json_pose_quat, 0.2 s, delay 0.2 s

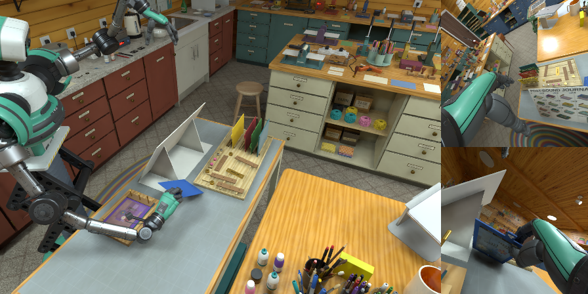R 543 -188 82, 46 74 -49, 34 36 87, 0, tips 16 42 121, 22 58 124, 5 57 123, -10 43 56, -22 41 51. L 505 225 585, 0 0 -100, -100 0 0, 96, tips 15 12 123, 21 -106 124, 4 -106 125, -13 -107 122, -28 -104 102. Base. Camera 642 -1019 977, 8 79 -61, 100 -9 1
{"right": {"position": [0.543, -0.188, 0.082], "rotation": [0.113, 0.277, 0.817, 0.493], "gripper": 0.000, "thumb": [0.016, 0.042, 0.121], "index": [0.022, 0.058, 0.124], "middle": [0.005, 0.057, 0.123], "ring": [-0.010, 0.043, 0.056], "little": [-0.022, 0.041, 0.051]}, "left": {"position": [0.505, 0.225, 0.585], "rotation": [0.001, -0.708, 0.706, 0.002], "gripper": 0.096, "thumb": [0.015, 0.012, 0.123], "index": [0.021, -0.106, 0.124], "middle": [0.004, -0.106, 0.125], "ring": [-0.013, -0.107, 0.122], "little": [-0.028, -0.104, 0.102]}, "base": [0.000, 0.000, 0.000]}

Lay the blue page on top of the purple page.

{"right": {"position": [0.546, -0.228, 0.138], "rotation": [0.112, 0.278, 0.818, 0.492], "thumb": [0.021, 0.080, 0.096], "index": [0.020, 0.035, 0.113], "middle": [0.005, 0.037, 0.112], "ring": [-0.010, 0.044, 0.056]}, "left": {"position": [0.506, 0.225, 0.585], "rotation": [0.002, -0.708, 0.707, 0.001]}}
